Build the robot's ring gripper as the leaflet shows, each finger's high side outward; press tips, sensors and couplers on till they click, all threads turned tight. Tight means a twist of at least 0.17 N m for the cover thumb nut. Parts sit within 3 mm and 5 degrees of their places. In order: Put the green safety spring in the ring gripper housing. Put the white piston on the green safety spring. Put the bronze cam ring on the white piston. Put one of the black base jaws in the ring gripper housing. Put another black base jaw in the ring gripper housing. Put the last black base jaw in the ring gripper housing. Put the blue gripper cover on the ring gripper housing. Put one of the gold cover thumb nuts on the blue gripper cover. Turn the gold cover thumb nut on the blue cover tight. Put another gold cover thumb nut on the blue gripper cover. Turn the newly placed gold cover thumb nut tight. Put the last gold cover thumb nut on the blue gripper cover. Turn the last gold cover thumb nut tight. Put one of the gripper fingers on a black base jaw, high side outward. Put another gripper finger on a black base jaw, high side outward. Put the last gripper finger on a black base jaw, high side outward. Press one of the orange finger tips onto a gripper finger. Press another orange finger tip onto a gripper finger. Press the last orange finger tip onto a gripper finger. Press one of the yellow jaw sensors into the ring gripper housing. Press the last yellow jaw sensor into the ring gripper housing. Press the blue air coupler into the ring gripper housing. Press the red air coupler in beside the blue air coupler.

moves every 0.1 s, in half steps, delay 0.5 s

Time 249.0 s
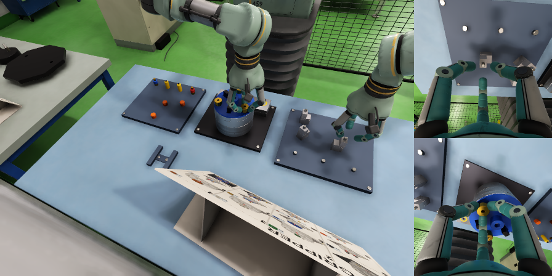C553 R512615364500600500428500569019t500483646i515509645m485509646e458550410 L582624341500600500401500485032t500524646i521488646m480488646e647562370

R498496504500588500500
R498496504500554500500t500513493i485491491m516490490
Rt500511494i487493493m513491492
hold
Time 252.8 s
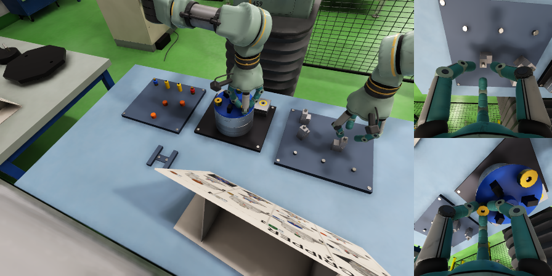C553 R512614364500600500524500597019t500483646i515508645m485509646e458555410 L583624341500600500401500485032t500524646i521488646m480488646e647562370

R498496504500602500500
R500496502500580500500t500519490i475487484m525484483
R498496502500552500500t500515492i479489487m520487487
Rt500516491i478488486m522486486
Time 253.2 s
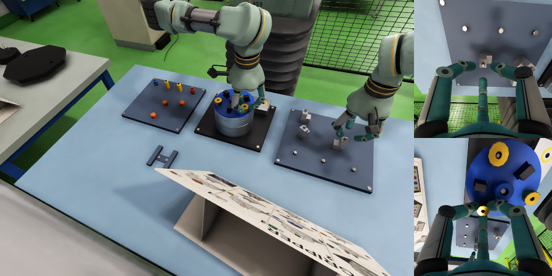C553 R512614364500600500578500562019t500483646i515508646m485509646e458559410 L582624341500600500401500485032t500524646i521488646m480488646e647562370

R498496504t500515492i479489487m520487487
Rt500517491i478489486m521486486
Rt500519489i475487483m524484483
Rt500521488i472486481m526482481
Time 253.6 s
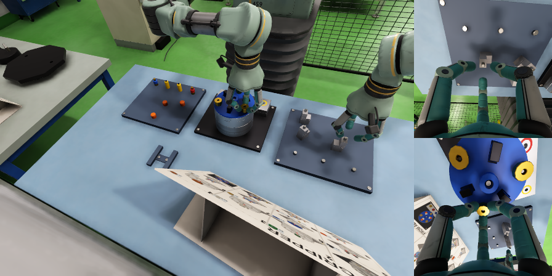C553 R512614364500600500598500519019t500483646i515509646m485509646e458562409 L582624341500600500401500485032t500524646i521488646m480488646e647562370

Rt500522487i471485479m528482479
hold
R498496504500524500500
R498496504500568500500e504524500
R500496504500586500500
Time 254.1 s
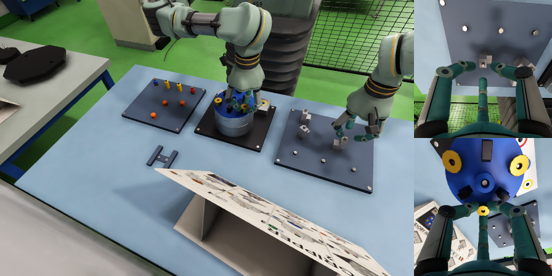C553 R512615364500600500599500514018t500483645i515509645m486509646e458563409 L582624341500600500401500485032t500524646i521488646m480488646e647562370

R500496504500570500500
Rt500520489i473487482m524482482
Rt500522487i470487479m525479479
hold
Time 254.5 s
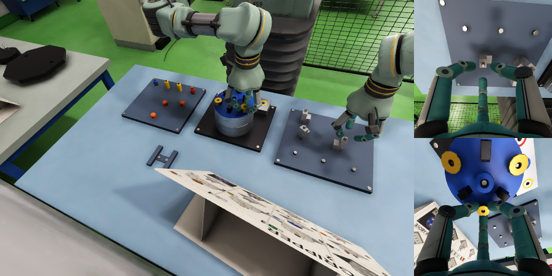C553 R512615364500600500600500504018t500483645i515509645m486509645e458564409 L582624341500600500401500485032t500524646i521488646m480488646e647562370

Ri469488479
Ri469489479m525478479
Rt500512494i483494491m514488491 L500504502
Rt500499500i500499500m501500500 L498514502498502498500
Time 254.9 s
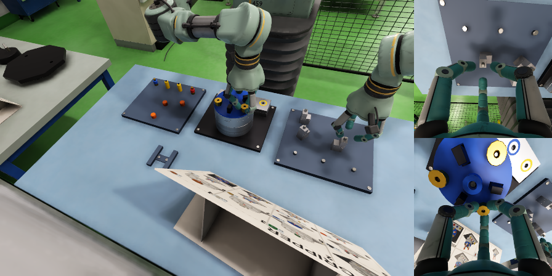C553 R512615364500600500597500474018t500483645i516507645m487511645e459566409 L582624341500600500401500485032t500524646i521488646m480488646e647562370

Rt500499500i501501500m499501500 L498528502
Rt500498500i502502500m498501500 L498536504
Rt500497500i502502500m497501500 L498538504
R498496502 L500536502
Rt500499500 L500528502
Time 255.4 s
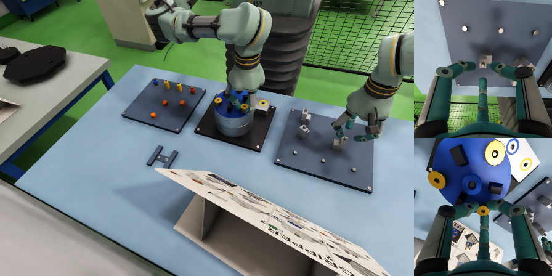C553 R512614364500600500597500474021t500481646i518507646m486512646e459566409 L582625341500600500401500485032t500524646i521488646m480488646e647562370

Rt500499500i501502500m497500500
R498488504t500498500i501503500
R498472504m497499501
R482456509t500498501i501502501
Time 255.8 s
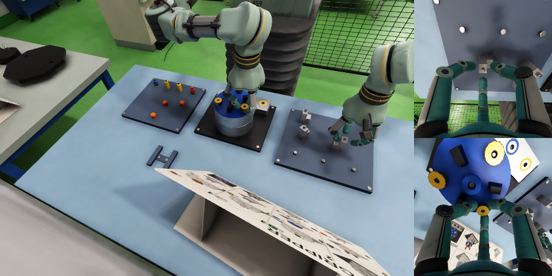C553 R512614365500600500596500474026t500479646i519509646m484513646e459566409 L582630341500600499401500486032t500524646i521488646m480488646e646565370

R457446516
R423454525m499500500
R395472532
R375496539
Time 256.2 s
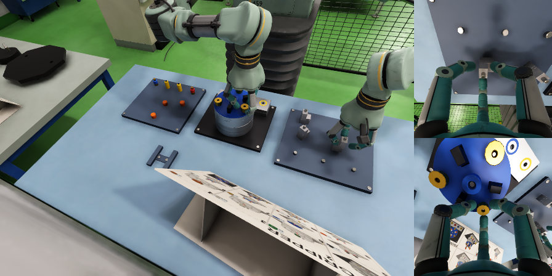C553 R512613365500600500596500474030t500477646i520511646m481513646e459565409 L582633341500600499401500486032t500524646i521488646m480488646e646566370

R367510541
R364518543500498500500
R364522543
R364522543
